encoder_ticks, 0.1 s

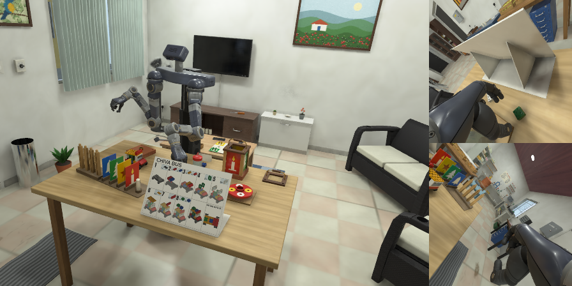R joints 84 8 -17 132 59 -97 -53, 350 -373 242, 46 -14 -88, 87 28 41, 20, tips 16 22 107, 17 72 108, 6 43 74, -10 40 66, -21 39 59. L joints 41 50 -31 64 -5 -87 54, 571 511 137, 0 -1 -100, -35 -94 0, 54, tips 15 -12 125, 24 -81 125, 6 -81 125, -10 -40 67, -21 -39 60. Torso joints 600. Base. Camera 1656 1549 906, -75 -55 -37, -61 79 6
2998,2133,1850,3555,2724,943,1440,20,16,22,107,17,72,108,6,43,74,-10,40,66,-21,39,59,2516,2621,1690,2775,1987,1063,2662,54,15,-12,125,24,-81,125,6,-81,125,-10,-40,67,-21,-39,60,600,0,0,2048

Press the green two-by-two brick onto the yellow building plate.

2998,2134,1850,3555,2724,943,1440,20,16,22,107,16,72,108,6,43,74,-10,40,66,-21,39,60,2496,2616,1698,2671,1951,1126,2743,54,15,-12,125,23,-82,126,6,-81,125,-10,-40,67,-21,-39,60,600,0,0,2048
